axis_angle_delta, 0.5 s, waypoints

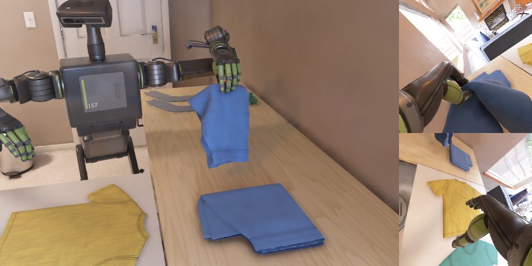R 401 -289 985, 1 -1 -100, 65 76 0, 96, tips 15 -12 123, 21 106 124, 4 106 125, -13 107 122, -28 104 102. L 438 344 1099, 41 -7 -91, -90 15 -41, 4, tips 15 -29 124, 21 -49 125, 4 -48 126, -13 -48 122, -27 -49 110. Base. Camera 1402 -104 1423, -85 32 -41, 36 93 -2

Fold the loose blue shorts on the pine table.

right position: 0.0 -0.1 0.0; rotation: -0.21 -0.98 0.03 0.1; thumb: 0.0 0.0 0.0; index: 0.0 0.0 0.0; middle: 0.0 0.0 -0.1; ring: 0.0 0.0 0.0; little: 0.1 0.0 0.0
left position: 0.0 -0.1 0.0; rotation: 0.01 0.03 -1.00 1.1; gripper: 0.0; thumb: 0.3 -3.5 -1.5; index: -0.2 2.1 -1.0; middle: 0.0 1.2 -0.6; ring: 0.0 0.1 0.0; little: 0.0 0.0 0.0
base: 0.0 0.1 0.1
